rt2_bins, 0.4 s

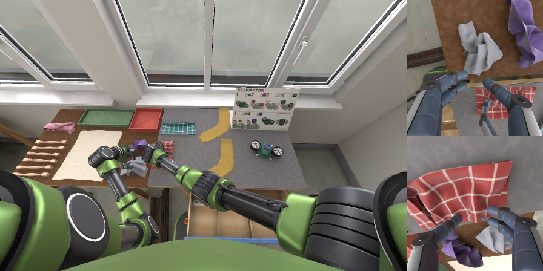R 484 289 798, 3 20 -98, -99 16 0, 44, tips 0 -31 145, 12 29 146, -12 30 146. L 424 417 862, 0 0 -100, 98 -20 0, 26, tips 0 22 145, 12 -21 147, -12 -21 147. Base. Head 0 57. Camera 103 3 1651, 54 0 -84, 0 -100 0

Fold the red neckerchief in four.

0 128 129 124 128 128 128 166 128 128 128 128 128 128 128 128 128 128 128 128 128 128 128 202 128 128 128 128 128 128 128 128 128 128 128 128 128 128
